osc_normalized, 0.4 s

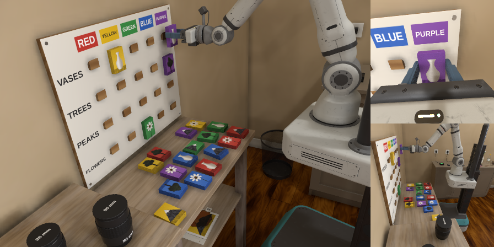R 676 159 1196, 98 19 0, 19 -98 0, 55. Camera -200 1028 1436, 62 -63 -47, -74 -66 -9

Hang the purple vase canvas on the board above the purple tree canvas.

[0.032, 0.004, 0.000, 0.000, 0.000, 0.000, 0.01]
